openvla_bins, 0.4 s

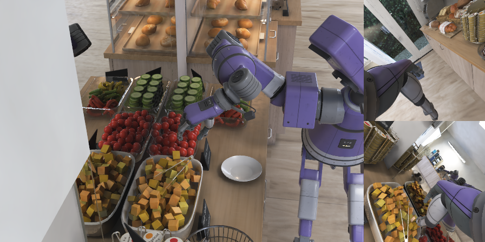R 24 45 1381, -27 67 69, -93 1 -37, 27, tips 15 17 124, 15 76 125, 6 44 74, -10 40 66. L 482 162 1134, 3 83 55, 18 -55 82, 96, tips 15 12 123, 21 -106 124, 4 -106 125, -13 -107 122. Camera 1063, -3 -83 -55

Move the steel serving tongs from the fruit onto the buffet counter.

119 146 129 131 162 174 74 128 128 128 128 128 128 128 128 128 128 128 128 128 128 128 128 128 128 255 128 128 128 128 128 128 128 128 128 128 128 128
